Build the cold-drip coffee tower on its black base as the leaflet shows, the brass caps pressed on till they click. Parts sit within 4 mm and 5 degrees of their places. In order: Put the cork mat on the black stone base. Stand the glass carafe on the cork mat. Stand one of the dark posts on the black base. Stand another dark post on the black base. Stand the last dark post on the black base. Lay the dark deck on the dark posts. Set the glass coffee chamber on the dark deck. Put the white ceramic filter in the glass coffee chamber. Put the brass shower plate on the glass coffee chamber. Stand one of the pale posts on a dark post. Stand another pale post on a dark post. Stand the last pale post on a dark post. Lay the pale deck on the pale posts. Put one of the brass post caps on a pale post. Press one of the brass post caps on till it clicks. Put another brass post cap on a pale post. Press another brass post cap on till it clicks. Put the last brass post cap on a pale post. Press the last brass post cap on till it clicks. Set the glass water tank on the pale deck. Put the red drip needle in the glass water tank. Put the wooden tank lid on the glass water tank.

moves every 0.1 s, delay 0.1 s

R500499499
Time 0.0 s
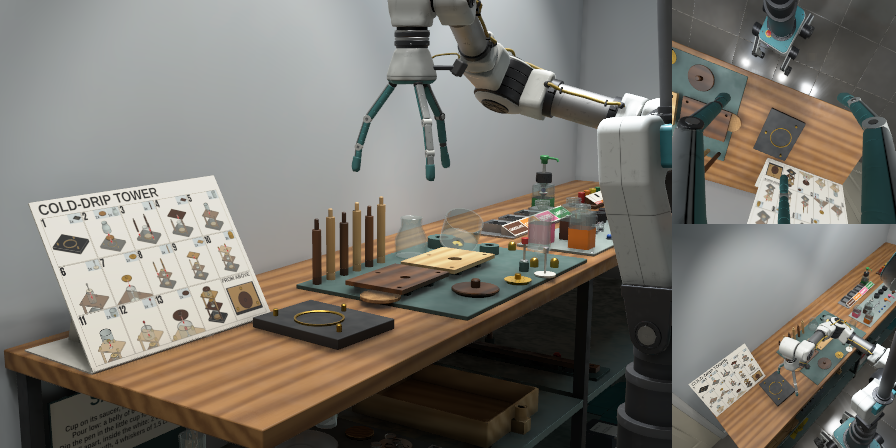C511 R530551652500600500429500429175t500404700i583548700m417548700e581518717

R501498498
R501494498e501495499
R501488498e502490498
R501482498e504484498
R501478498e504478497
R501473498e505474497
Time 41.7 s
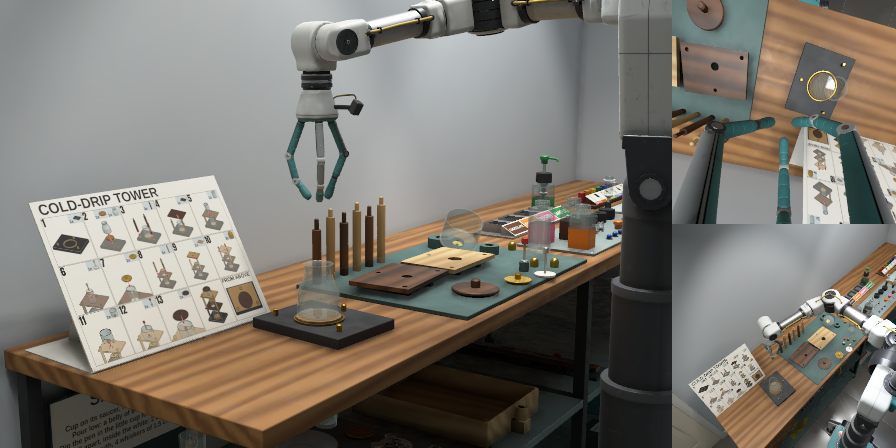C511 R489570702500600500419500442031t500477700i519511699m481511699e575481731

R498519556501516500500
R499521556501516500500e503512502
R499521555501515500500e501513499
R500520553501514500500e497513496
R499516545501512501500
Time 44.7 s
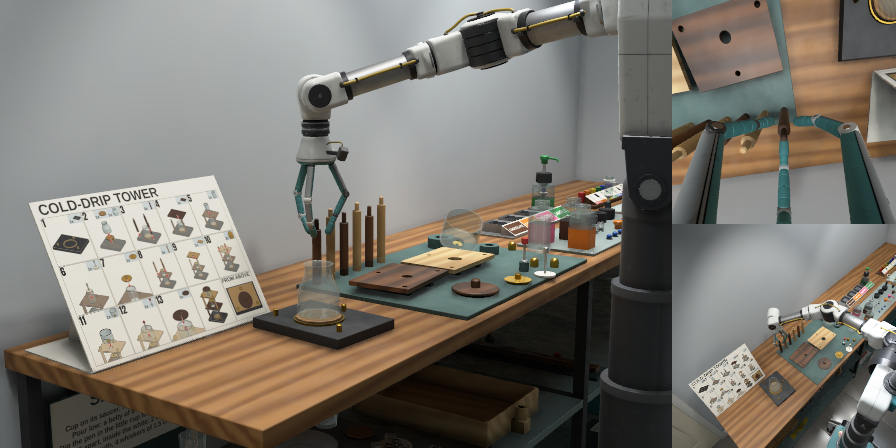C511 R487597743501600500403501476033t500477700i520511699m480511700e574497727

hold
hold
Rt500504500i498499500m502499500
Rt500506500i496498500m504497500
Rt500506500i496498500m504497500
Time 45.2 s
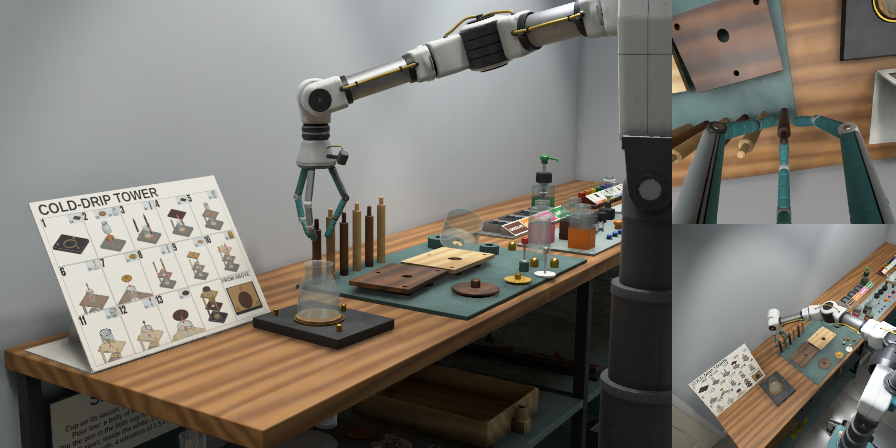C511 R487598743500600500403500476030t500479700i519511699m481511700e574498727

Rt500506500i496498500m504498500
Rt500506500i496498500m505498500
Rt500506500i496498500m504498500
Rt500506500i496497500m505497500
Rt500507497i492495497m509495497
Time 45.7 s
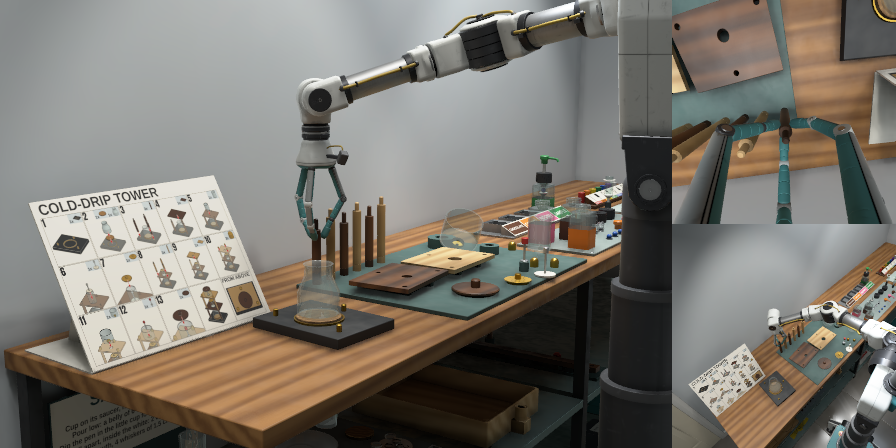C511 R487598743500600500403500476017t500488700i514509700m486508700e574498727

Rt500514494i483490493m518489492
Rt500519491i475485488m525485487
R501497499m524485488
R501491498i476486489e499494500
R501483498t500517493m523486489
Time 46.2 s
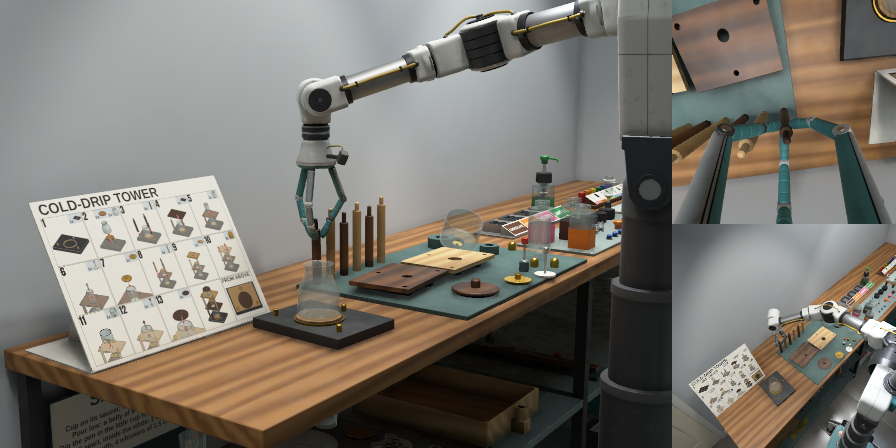C511 R487598743500600500403500476013t500490699i513507699m488507699e574498727

R501478498i476487489
R502479498
R501485499
hold
hold
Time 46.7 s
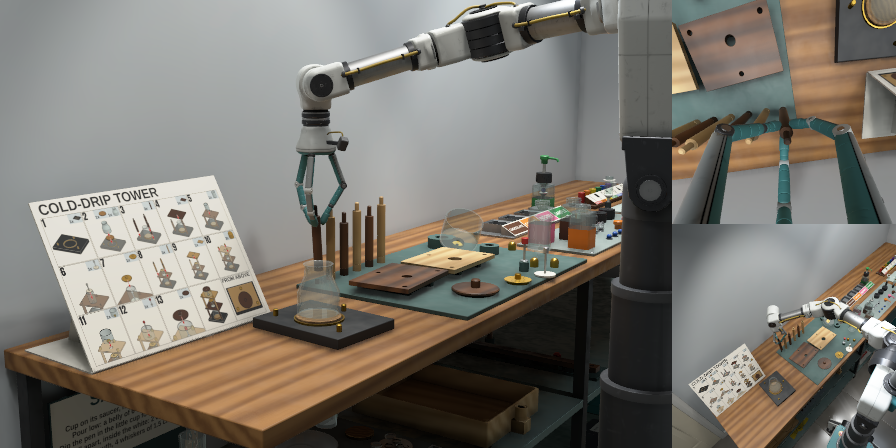C511 R487591743500600500403500476013t500490698i513508699m488507699e575493730

hold
R505493494
R510489488
R518489477500500501500
R526493465e524491522
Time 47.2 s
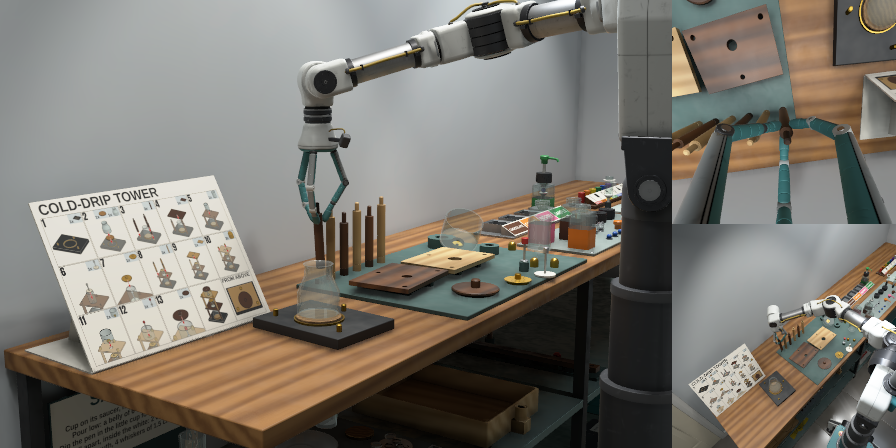C511 R489589741500600500403500476013t500490698i513508699m488507699e577492731

R533497454
R535499446499500501500
R533499442t500516494i475487489m524487489
R530499440
R525499440498500500500e506498504
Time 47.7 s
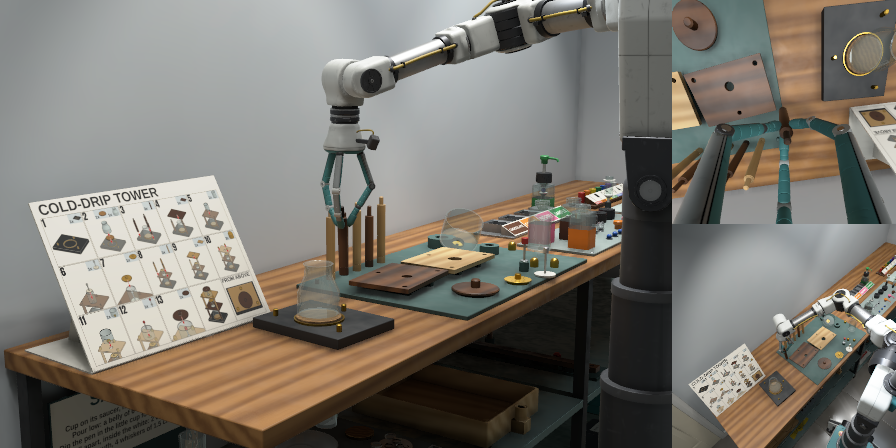C511 R502588720498600500403498476013t500490698i513508699m488507699e589489741

R520499443
R513498454
R509499463499499500500
R506499466
R504499462
